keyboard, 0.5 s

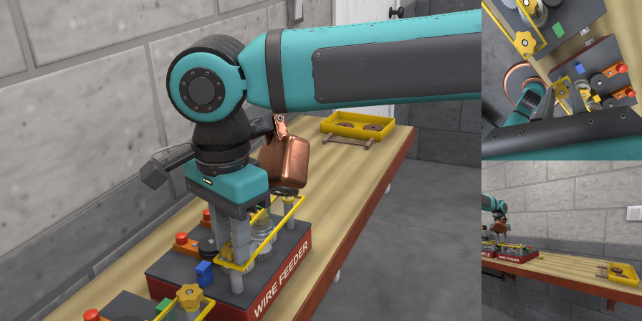R -43 346 483, 0 100 0, -64 0 77, 27. Camera 1350, -4 42 91, 100 9 0

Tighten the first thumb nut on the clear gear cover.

> a1 e9 x27
